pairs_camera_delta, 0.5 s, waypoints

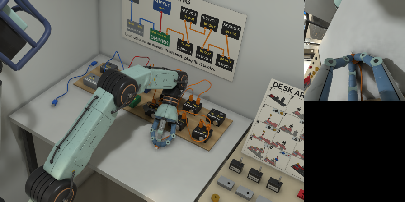R 29 160 1597, -25 96 -10, 16 15 98, 9, tips 0 -13 146, 13 0 145, -12 0 144. Base. Camera 1152, 5 -77 -64

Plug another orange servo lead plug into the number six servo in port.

position x=+0 y=+5 z=+3 rotation rx=+0.5 ry=+0.0 rz=-0.2 grip=+13 thumb thumb_x=+0 thumb_y=-7 thumb_z=-1 index index_x=-30 index_y=-8 index_z=-20 middle middle_x=+28 middle_y=-8 middle_z=-19 | base forward=+0 left=+0 turn_left=+0.0
